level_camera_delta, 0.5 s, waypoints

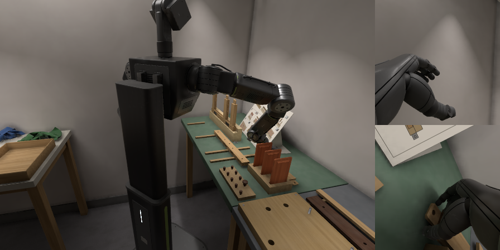R 470 624 934, 8 94 -33, 97 0 23, 29, tips 13 11 105, 13 67 105, 5 37 62, -8 34 56, -18 33 50. L -6 225 1359, 80 12 59, 36 69 -62, 62, tips 13 -2 104, 18 -77 105, 3 -77 106, -11 -78 102, -23 -78 91. Base. Camera 640, 0 39 92, 100 0 0

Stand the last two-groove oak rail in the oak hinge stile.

R500501500500500500492t500506500i500494500m500500500r500501500l501499500 L500500500t500500500i500499500m500500500r500500500l500499500 B500500500
